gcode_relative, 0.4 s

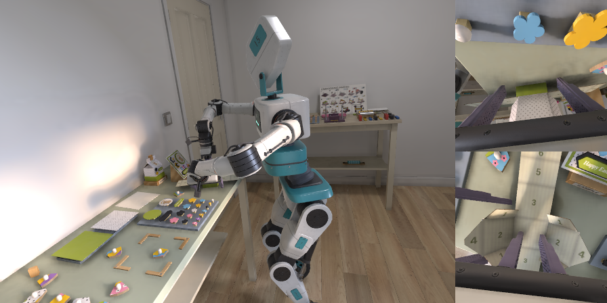R 406 -4 892, 0 0 -100, -5 -100 0, 36. L 417 64 869, -4 -76 -65, 100 -5 0, 115. Base. Camera 267 1195 1377, 3 -96 -29, -99 1 -12

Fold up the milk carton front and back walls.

T1 G91 G1 X0.0 Y0.0 Z0.0 A0.0 B0.0 C0.0 S41.6
T2 G91 G1 X0.0 Y0.0 Z0.0 A0.0 B0.0 C0.0 S109.5
